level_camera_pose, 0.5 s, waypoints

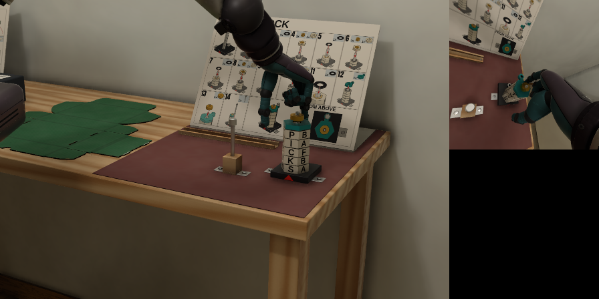R 117 336 1190, 0 100 0, 84 0 54, 55, tips 15 2 124, 16 99 124, 6 44 74, -10 40 66, -22 39 60. Base. Camera 465, 0 32 95, 100 -1 0
R529584548500600500584500554055t500500500i500500500m500500500r500500500l500500500 B500500500

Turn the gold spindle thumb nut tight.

R527584543500600500584500554052i498494501
